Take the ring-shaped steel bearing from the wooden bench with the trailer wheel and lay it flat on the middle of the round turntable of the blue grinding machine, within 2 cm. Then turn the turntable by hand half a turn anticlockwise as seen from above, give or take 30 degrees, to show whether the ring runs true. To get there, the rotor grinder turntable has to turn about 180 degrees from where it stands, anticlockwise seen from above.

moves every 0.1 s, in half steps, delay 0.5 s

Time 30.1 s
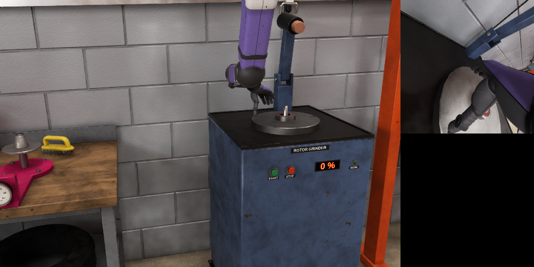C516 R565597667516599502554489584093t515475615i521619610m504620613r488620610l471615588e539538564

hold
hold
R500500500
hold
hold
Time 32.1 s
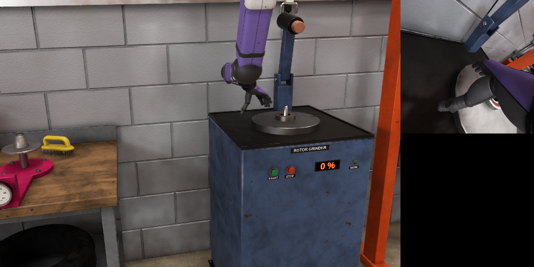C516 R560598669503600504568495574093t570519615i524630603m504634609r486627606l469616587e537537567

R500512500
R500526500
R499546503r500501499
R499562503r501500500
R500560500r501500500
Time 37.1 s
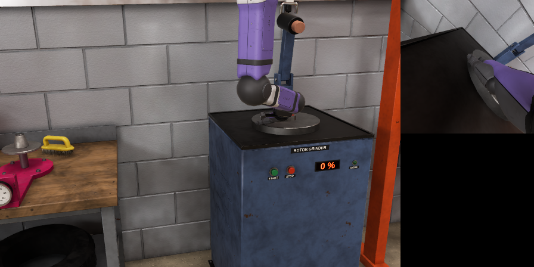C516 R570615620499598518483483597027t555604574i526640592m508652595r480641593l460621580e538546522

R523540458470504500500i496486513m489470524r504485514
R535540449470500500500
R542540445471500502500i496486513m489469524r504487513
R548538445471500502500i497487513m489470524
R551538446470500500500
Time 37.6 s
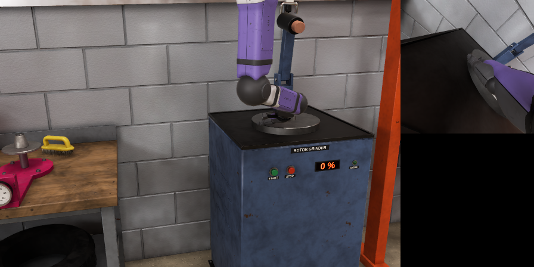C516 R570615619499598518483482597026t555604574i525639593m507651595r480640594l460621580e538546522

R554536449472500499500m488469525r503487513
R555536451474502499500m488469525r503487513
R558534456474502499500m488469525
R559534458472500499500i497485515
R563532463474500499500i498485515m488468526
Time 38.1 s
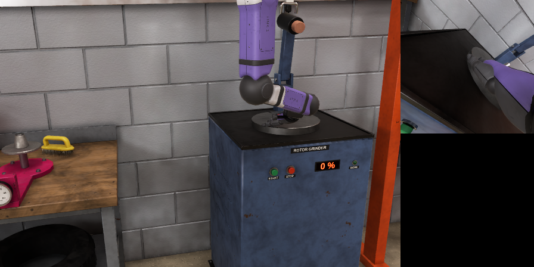C516 R577615613497599517475483595028t555604574i526641591m507652594r482642593l460621580e542546527

R562532465474502499500m488468526
R563532469473504497500r501486514
R565532473475506496500i498484516m488467526
R564532477475508496500m488468526
R563532482475508496500r499485514
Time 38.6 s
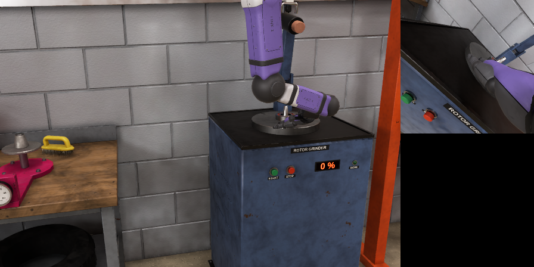C516 R589615608496599516465484592029t555604574i526642590m505653593r483643591l460621580e554545532

R564530488
R563530492i497484516r498484515
R561530497i496484516r498484515
R561530504m487468525r497484515
R558530509473518495500i494484515
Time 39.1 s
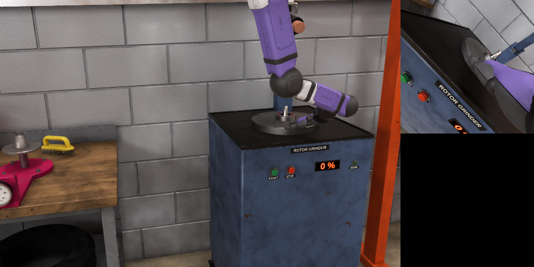C516 R600615606495599516460484590028t555604574i527642591m505653593r485643592l460621580e568542536

R556530514i493485514r496485514
R554532519473520495500m486469524r495485513
R551532524472520493500i492485513m485469523r495486512
R545534524i491487512m485470522r495487511
R536536523472520493500i490487511r495489510
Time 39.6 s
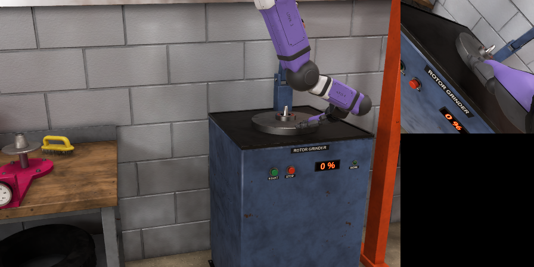C516 R611614608494598516458483589027t555604574i531640592m506651595r485641593l460621580e580537539

R496500495500500500500i489489510m484472519r496491508
Ri489489509m484473519
Ri495499501m493479512r501503498
Ri501507494m498483509
Ri502509493m499488508r502506495
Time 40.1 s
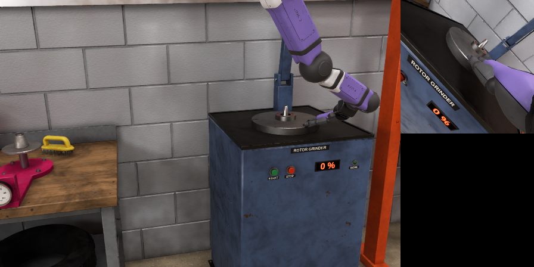C516 R619614613493598517459482589023t555604574i532635597m506648599r483637597l460621580e590532544

R501512502i505508493m500490507r502505495
R501500502i504508492m501492506r502504496
R501484502m502493505r503503497
R504466499490506497500m503496503r502503497
R504456494493512498500m504500501
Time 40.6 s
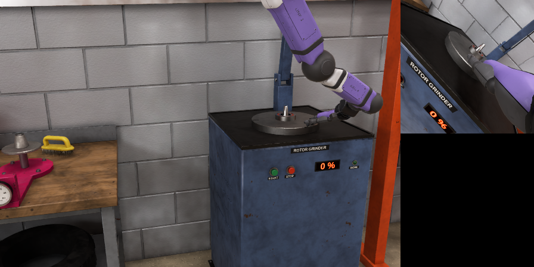C516 R618612612492597522458476588014t555604574i522630602m491635610r479633601l460621580e588533542

R502462493496522499500m508512492r501503496
R502472493497532499500m507514489
R501476491500536500500m507512489
R503476490500538500500m504507493r500501499
R505474490500538500500m502507493
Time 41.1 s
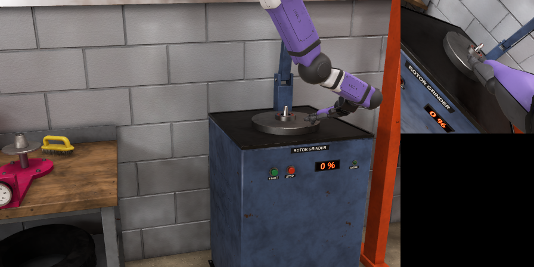C516 R618605612494598518462481591016t555604574i526640593m495630614r482639596l460621580e583536541

R501474491500536500500m501505495
R503474490502536499500
R504474492502536499500
R503476490500534500500m500501499
R504478492499528498500
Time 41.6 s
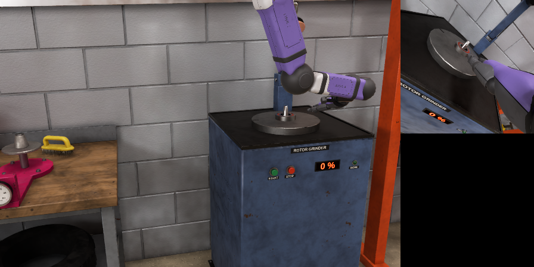C516 R619597609500598518493482598024t555604574i526640593m504647600r483642592l460621580e567543535

R502484493499520498500
R501492496500512500500
R502496499
R500500500500502500500
hold
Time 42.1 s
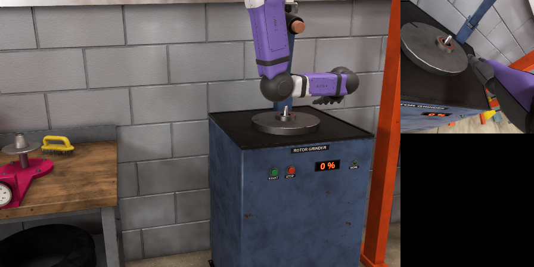C516 R621591607505598517524482595026t555604574i526640593m504650597r483642592l460621580e552546530

hold
hold
hold
hold
R502502499
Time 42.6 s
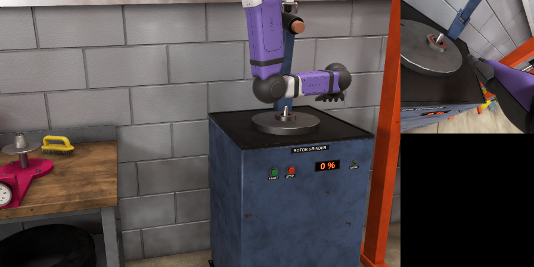C516 R621589606506598517530482594026t555604574i526640593m504650596r483642592l460621580e549546529

hold
hold
hold
hold
hold
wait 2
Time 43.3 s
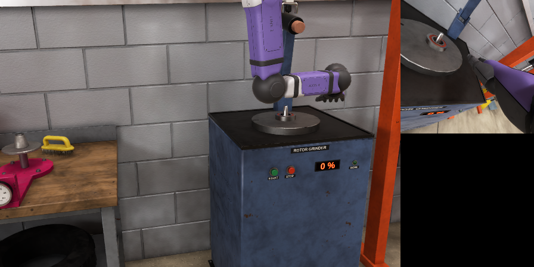C516 R621590606506598517530482594026t555604574i526640593m504650596r483642592l460621580e550546529

hold
hold
hold
hold
hold
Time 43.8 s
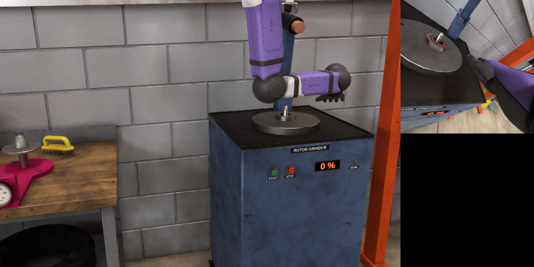C516 R621590606506598517530482594026t555604574i526640593m504650596r483642592l460621580e550546529

hold
hold
hold
hold
hold
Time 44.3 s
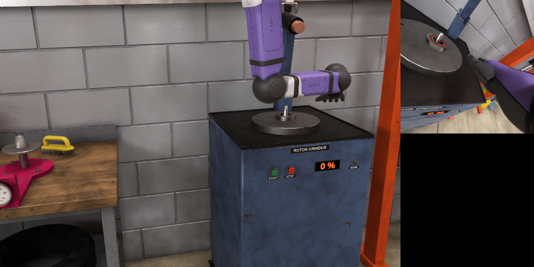C516 R621590606506598517530482594026t555604574i526640593m504650596r483642592l460621580e550546529

done
